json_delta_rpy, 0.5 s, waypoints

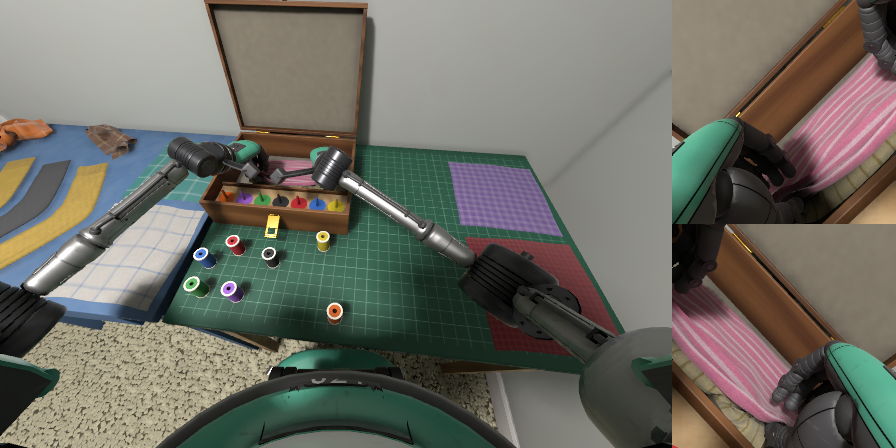R 591 41 41, 25 1 -97, 95 17 25, 18, tips 15 30 124, 21 64 125, 4 63 125, -13 64 122, -27 66 109. L 611 212 43, 24 -4 -97, -92 31 -24, 19, tips 15 -30 124, 21 -64 125, 4 -64 125, -13 -63 122, -28 -65 110. Base. Head 0 48. Camera 132 0 483, 57 0 -82, 0 -100 0

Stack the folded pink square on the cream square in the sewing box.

{"right": {"position": {"x": -6.0, "y": 0.4, "z": 4.6}, "rotation": {"roll": 0.5, "pitch": 0.5, "yaw": 0.0}, "grip": 0.20, "thumb": {"thumb_x": 0.2, "thumb_y": -1.0, "thumb_z": 0.2}, "index": {"index_x": 0.2, "index_y": 0.8, "index_z": -0.2}, "middle": {"middle_x": 0.0, "middle_y": 0.4, "middle_z": 0.5}, "ring": {"ring_x": 0.1, "ring_y": -0.5, "ring_z": 0.0}, "little": {"little_x": 0.0, "little_y": 0.3, "little_z": 0.0}}, "left": {"position": {"x": -6.0, "y": 0.8, "z": 4.7}, "rotation": {"roll": 0.5, "pitch": 0.5, "yaw": -0.5}, "grip": 0.19, "thumb": {"thumb_x": 0.0, "thumb_y": -0.3, "thumb_z": 0.1}, "index": {"index_x": 0.0, "index_y": 0.1, "index_z": -0.6}, "middle": {"middle_x": 0.0, "middle_y": -0.2, "middle_z": 0.1}, "ring": {"ring_x": 0.0, "ring_y": -0.3, "ring_z": 0.1}, "little": {"little_x": 0.1, "little_y": -0.1, "little_z": 0.0}}}
